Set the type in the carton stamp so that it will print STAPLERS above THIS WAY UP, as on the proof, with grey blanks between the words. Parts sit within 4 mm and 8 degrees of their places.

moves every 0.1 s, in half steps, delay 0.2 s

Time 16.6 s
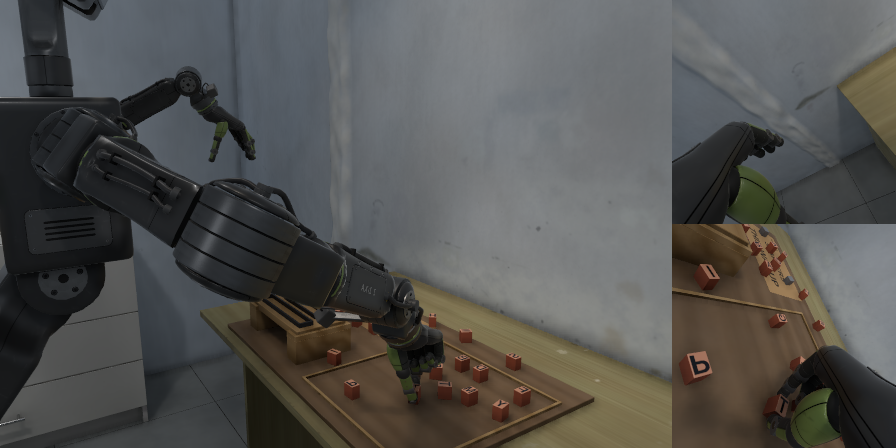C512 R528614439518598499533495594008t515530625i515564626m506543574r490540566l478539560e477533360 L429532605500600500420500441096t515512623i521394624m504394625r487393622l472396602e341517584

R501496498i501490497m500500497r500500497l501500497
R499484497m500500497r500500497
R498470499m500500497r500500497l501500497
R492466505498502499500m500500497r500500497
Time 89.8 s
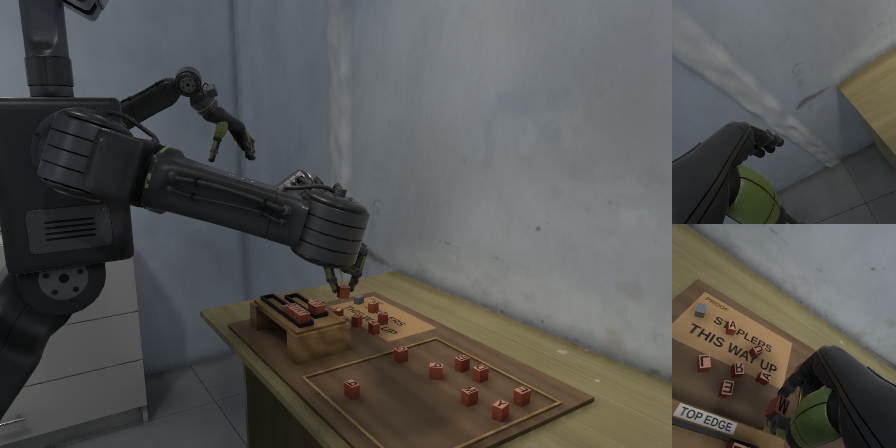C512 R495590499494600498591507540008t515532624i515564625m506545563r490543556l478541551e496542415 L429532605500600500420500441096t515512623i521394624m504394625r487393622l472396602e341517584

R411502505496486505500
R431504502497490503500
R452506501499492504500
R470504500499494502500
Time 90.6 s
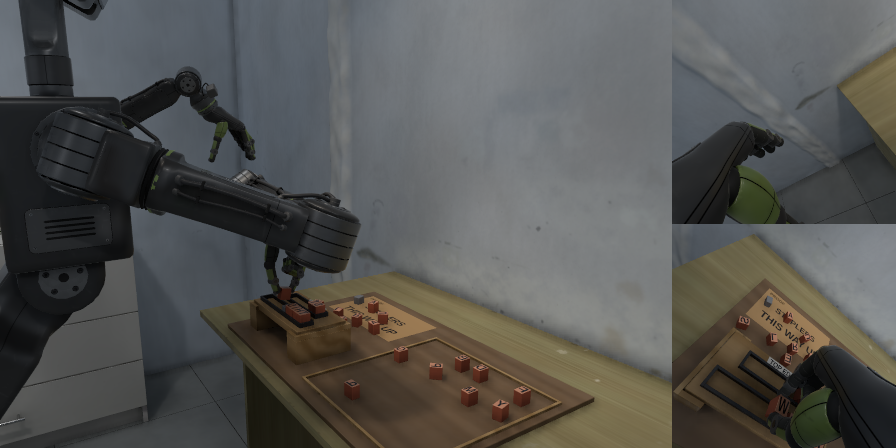C512 R472591501491599494585511552008t515532624i515564625m506545563r490543556l478541551e494546424 L429532605500600500420500441096t515512623i521394624m504394625r487393622l472396602e341516584

R499508497503500499500
R499518497505498498500
R499520497
R500516496
R501510496
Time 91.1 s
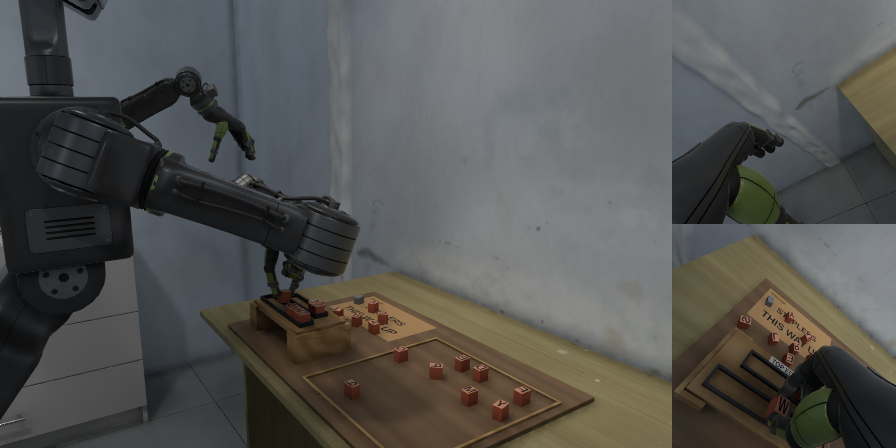C512 R472594501491600496585510552008t515532624i515564625m506545563r490543556l478541551e493548423 L429532605500600500420500441096t515512623i521394624m504394625r487393622l472396602e341516584

R503504499
R502502501503500497500
R503500499504500495500
R500502496505500491500e502498501
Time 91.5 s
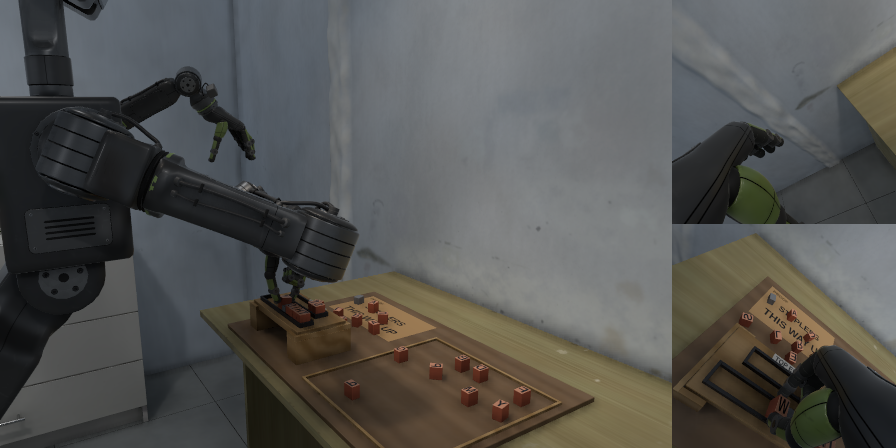C512 R472596501492600496585509552007t515532624i515564625m506545563r490543556l478541551e493549422 L429532605500600500420500441096t515512623i521394624m504394625r487393622l472396602e341516584

R498506493507500486500
R497506490511500483500
R495506490511500483500
R496504492507500488500
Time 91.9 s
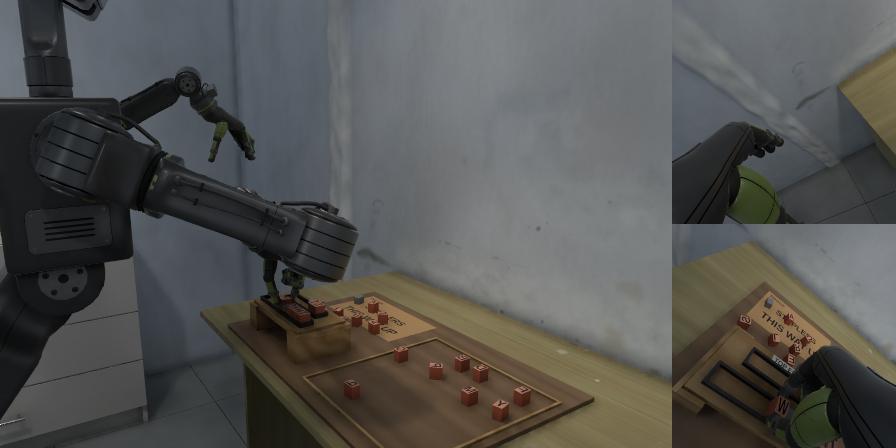C512 R472597501498600500585501553008t516531624i515563625m506545563r490543556l478541551e493549422 L429532605500600500420500441096t515512623i521394624m504394625r487393622l472396602e341517584

hold
hold
R499500497t500508499i501492498
R499502497t500503499i500497499
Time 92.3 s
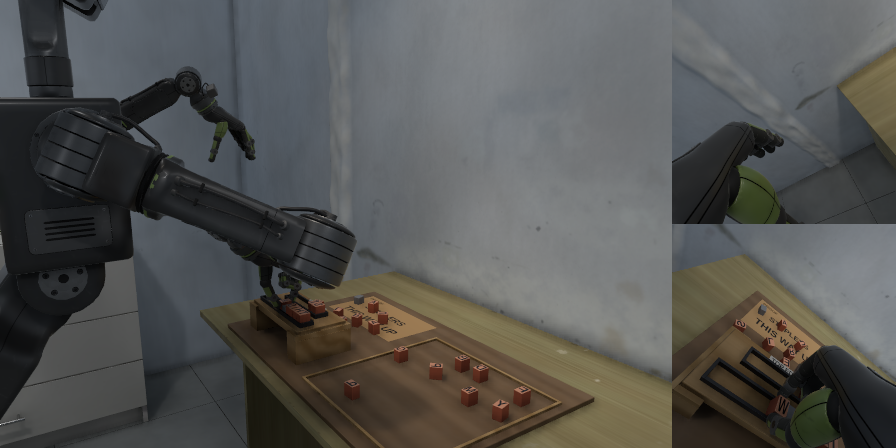C512 R472598500507600505584491553008t516531624i515563625m506545563r490543556l478541551e492551421 L429532605500600500420500441096t515512623i521394624m504394625r487393622l472396602e341517584

R499500497t500499500i500501500
R499496497t500497500i500503500
R499488497t500495500i500505500
R499480497t500494500i500505500m500498503r500498503l500499502
R499476497t500496500i500503500m500499503r500499503l501498505
R501476498t500496500i500503500m500498508r500498506l500499504
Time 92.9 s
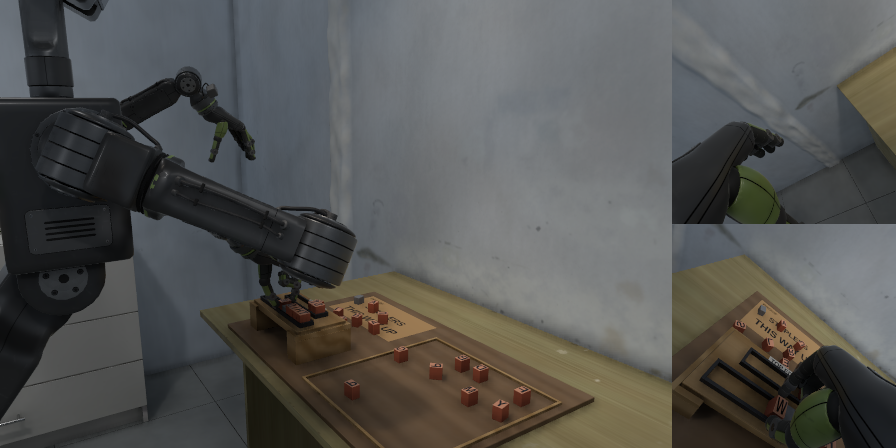C512 R472596500507600505585491553015t515526624i515569626m506545564r490543557l478541552e492551421 L429532605500600500420500441096t515512623i521394624m504394625r487393622l472396602e341517584

R509482505m500499507r500499504
R518488513500496500500i500501500m500500505l500500502
R535496526499492502500m500501503r500500502e509480499
R552504537499488502500r500500502e509476499
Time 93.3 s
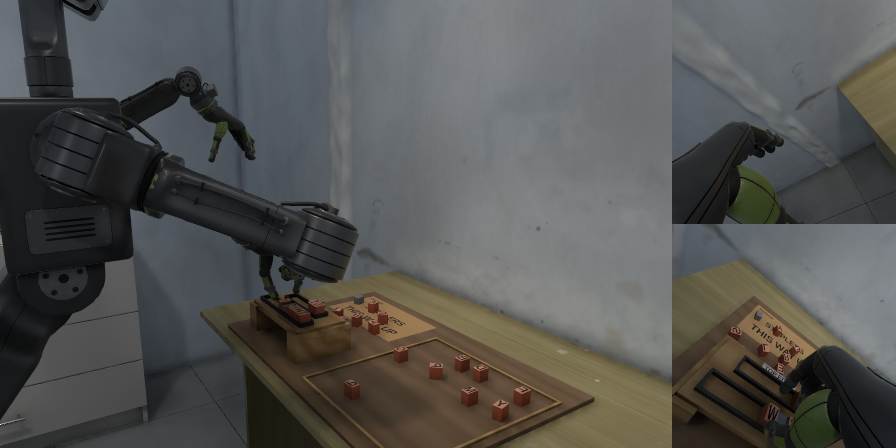C512 R474592501507600505584491554019t515523624i515572626m506543572r490541562l478540556e493549422 L429532605500600500420500441096t515512623i521394624m504394625r487393622l472396602e341517584

R570512554499484502500m500500502r500500502l501500502e507480503
R584518566500482500500r500500502e504484512
R593522571500480500500m500500501r500500502e500490522
R595526572500480500500l500500501e499490532
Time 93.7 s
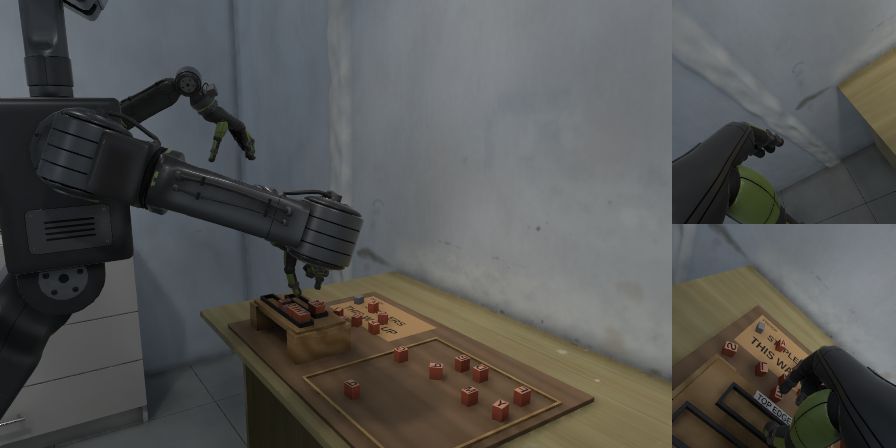C512 R488596513505600504578493563020t515522624i515572626m506543574r490541564l479540558e495544423 L429532605500600500420500441096t515512623i521394624m504394625r487393622l472396602e341517584

R594528574502480501500e494494545
R589528570502480501500e490496556
R576526559500484500500
R562526547501488498500
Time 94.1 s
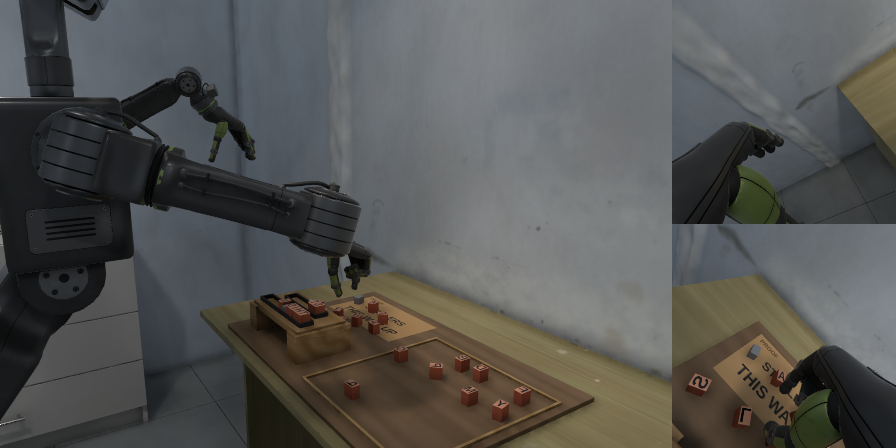C512 R506602527503600504569495573020t515522624i515572626m506543574r490541566l478539559e494542429 L429532605500600500420500440096t515512623i521394624m504394625r487393622l472396602e341517584

R542522531503490499500r500499500
R525518518
hold
R502502501
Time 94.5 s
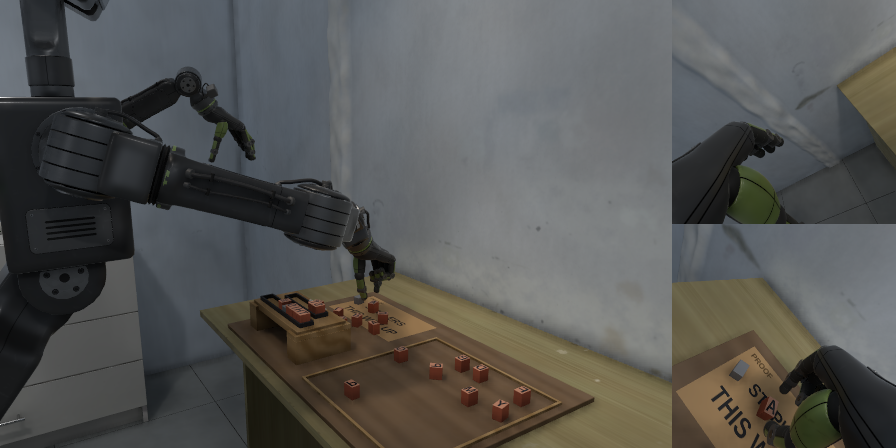C512 R518608536502600504562496579020t515522624i515572626m506543574r490540566l478539559e491543439 L429532605500600500420500441096t515512623i521394624m504394625r487393622l472396602e341517584

hold
R499498497
R499500497
R499510497498498499500
R498522499499496497500
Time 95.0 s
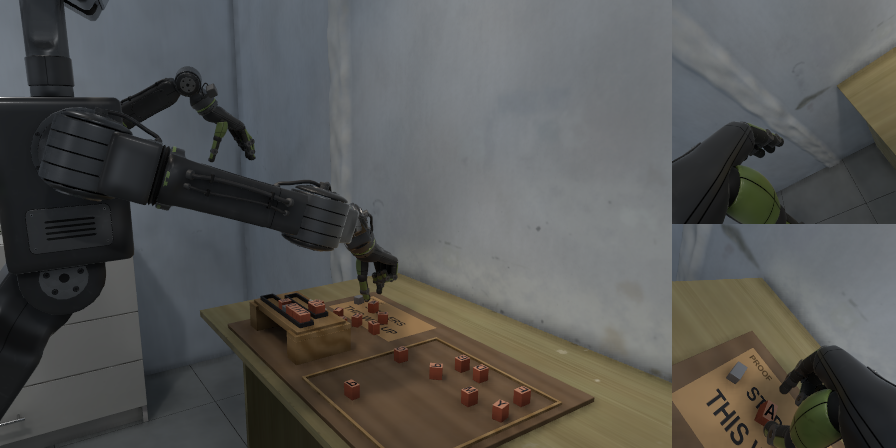C512 R519608537502600504562495579020t515522624i515572626m506543574r490540566l478539559e490543441 L429532605500600500420500440096t515512623i521394624m504394625r487393622l472396602e341517584

R498522499
R499516497t500505500i500494500
R500510496
R499508497i500494500
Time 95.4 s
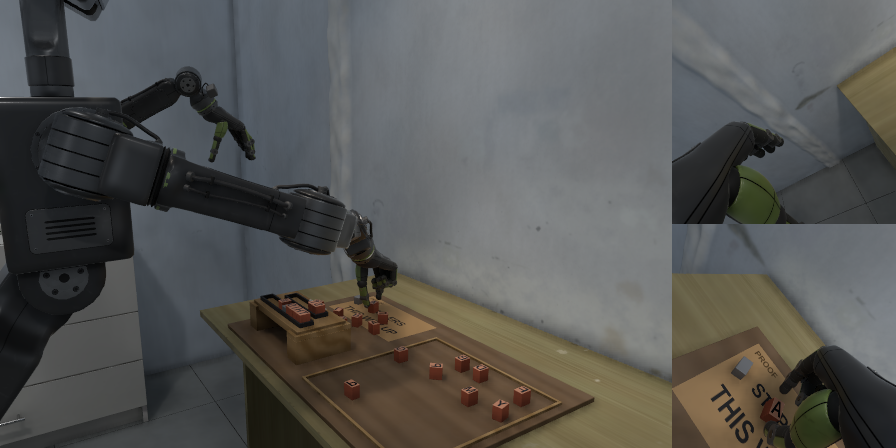C512 R519612537503600503560495580020t515522624i515572626m506543574r490540566l478539559e489545442 L429532605500600500420500441096t515512623i521394624m504394625r487393622l472396602e341517584

Rt500504500i500494500
Rt499504500i500494500
Ri500494500
Rt500501500i500496499
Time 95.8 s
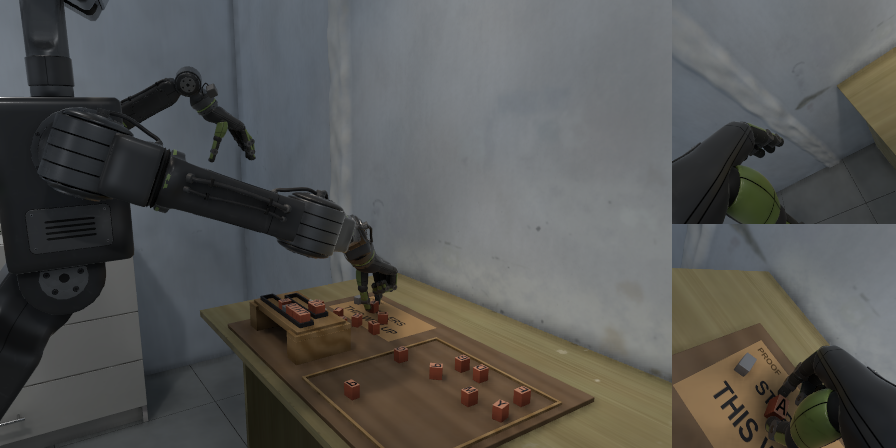C512 R519615537503600504560495580011t515528624i515565626m506543574r490540566l478539559e489546443 L429532605500600500420500441096t515512623i521394624m504394625r487393622l472396602e341517584

Rt501506498i501493497m500500499r500501499l500500499
Rt502511497i502489496m500500497r500500497l501500497
Ri501491497
R499490497t501511497m500500497r500500497
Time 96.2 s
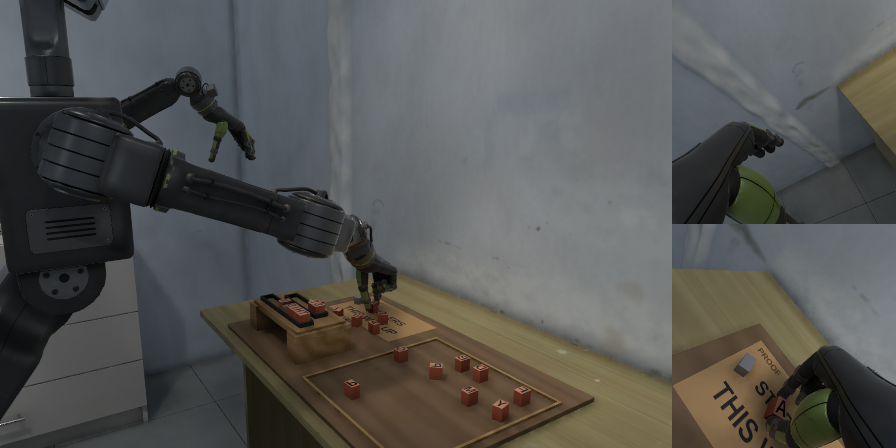C512 R519615537503600504560495580009t515528625i515561626m506543574r490540566l478539559e489546443 L429532605500600500420500441096t515512623i521394624m504394625r487393622l472396602e341517584

R499482497m500500497r500500497l500500498
R499474497i502491497m500500497l500500498
R498472495m500500497r500500497l500501498
R493466489499502502500e512480492
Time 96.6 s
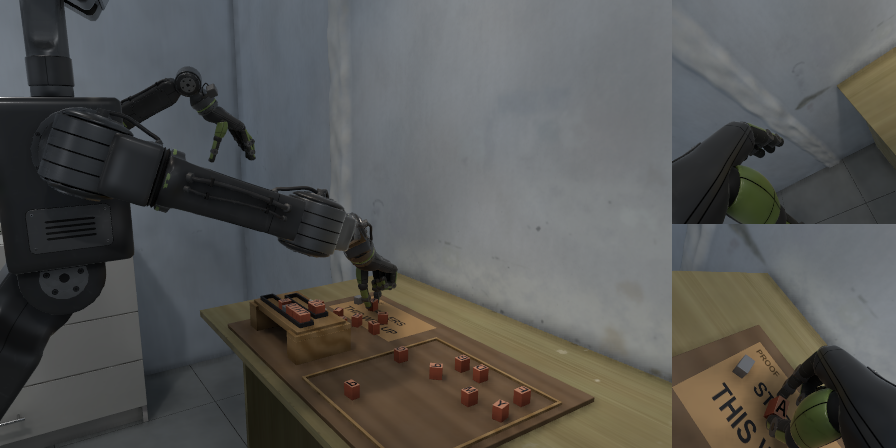C512 R519612537504600504560495580008t516529624i515561625m506544570r490540561l479540556e489545442 L429532605500600500420500441096t515512623i521394624m504394625r487393622l472396602e341517584

R485464484499504502500m500500497r500501497l500501498e514478486
R474462471497508503500
R462462458494512504500m500500497l500501498
R448460444494518504500m500500497r499501498l500501498
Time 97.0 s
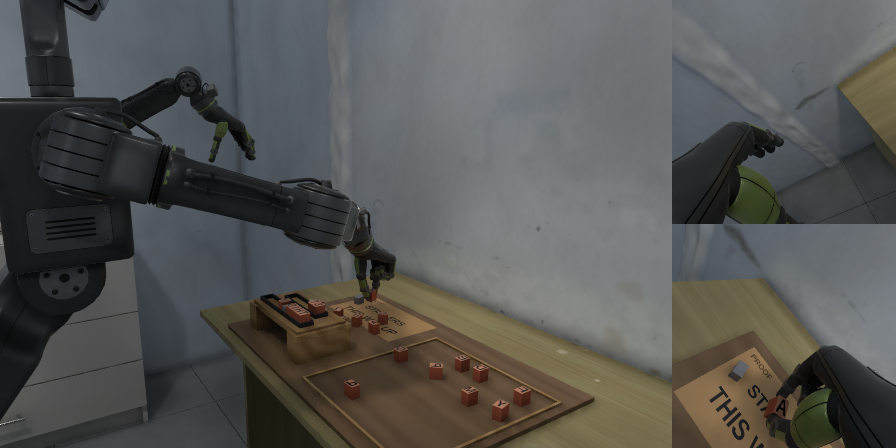C512 R518606535503600503561495579008t515530624i516561625m506544567r490540559l479541554e492542439 L429532605500600500420500441096t515512623i521394624m504394625r487393622l472396602e341516584

R437462434493520506500
R435464429493522508500e515482461
R433466428492522510500m500501499r500502499
R433472428492522510500
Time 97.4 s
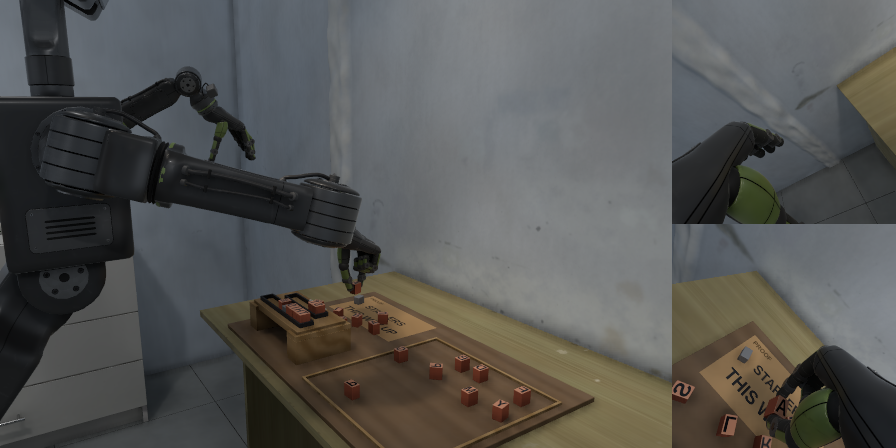C512 R505597522500600499572501569008t515530624i516561625m506544563r490541556l478542551e496538428 L429532605500600500420500441096t515512623i521394624m504394625r487393622l472396602e341517584

R435476429492522510500
R444482438493520508500
R456488452493516506500
R471496468494510504500
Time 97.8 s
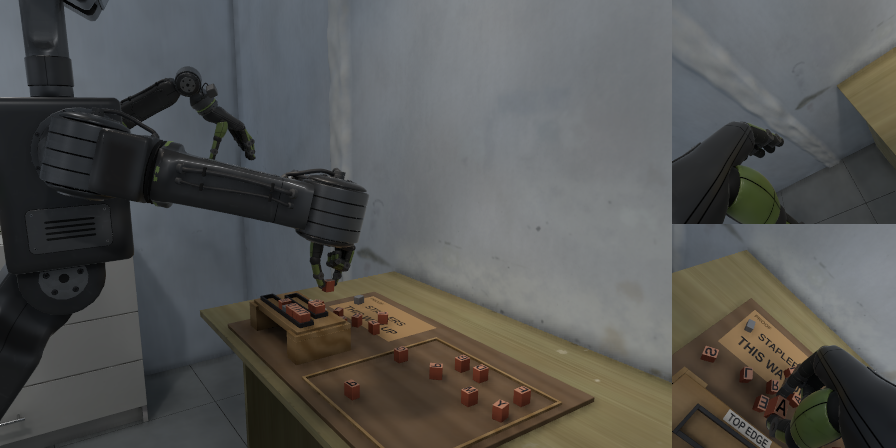C512 R493591509494600496581508558008t515530624i516561625m506545562r490543556l478542551e497537422 L429532605500600500420500441096t515512623i521394624m504394625r487393622l472396602e341517584

R482500480497506503500
R489504489
R496508494
hold
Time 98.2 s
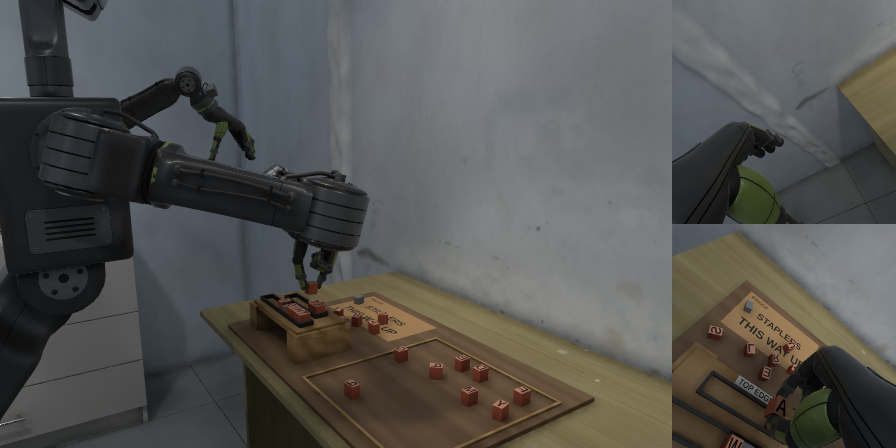C512 R486590502490599493586512550008t515530624i516561625m506545562r490543556l478542551e497538420 L429532605500600500420500441096t515512623i521394624m504394625r487393622l472396602e341517584

hold
hold
R499510497
R498520495500498500500e500504496
